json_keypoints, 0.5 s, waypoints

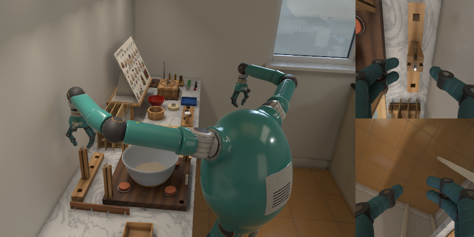R 444 -521 1003, 0 0 -100, 21 98 0, 34, tips 0 -26 145, 12 25 146, -12 25 146. L 477 521 1075, 1 -1 -100, 70 72 0, 45, tips 0 31 145, 12 -31 147, -12 -32 146. Base. Camera -729 1004 1847, 67 -58 -46, -64 -77 3
{"right": {"points": [443.8, -520.1, 1123.0, 438.7, -547.0, 1003.0, 449.9, -494.0, 1002.9], "thumb": [0.0, -26.1, 145.1], "index": [11.5, 25.1, 146.4], "middle": [-11.5, 25.2, 146.5]}, "left": {"points": [476.4, 522.1, 1195.0, 500.1, 545.0, 1075.0, 454.7, 498.0, 1074.9], "thumb": [0.0, 31.0, 145.0], "index": [11.5, -31.2, 146.5], "middle": [-11.5, -31.5, 146.2]}, "base": [0.0, 0.0, 0.000]}

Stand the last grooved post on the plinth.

{"right": {"points": [443.7, -520.1, 1123.0, 438.6, -547.0, 1003.1, 449.9, -494.0, 1003.0]}, "left": {"points": [476.9, 520.3, 1141.4, 498.3, 540.5, 1021.5, 457.6, 498.4, 1021.3], "thumb": [0.0, 29.2, 145.0], "index": [11.5, -28.4, 146.5], "middle": [-11.5, -27.7, 146.0]}}
